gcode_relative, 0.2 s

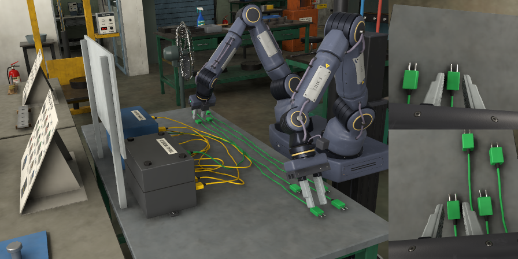R 409 -373 885, 1 -50 -87, -100 -3 0, 29. L 411 466 884, 0 50 -87, 100 -1 0, 29. Camera 1033 1238 1456, -33 -88 -35, -93 37 -6

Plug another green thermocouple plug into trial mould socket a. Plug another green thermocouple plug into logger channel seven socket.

T1 G91 G1 X-0.1 Y0.0 Z-9.9
T2 G91 G1 X0.2 Y0.2 Z-9.0
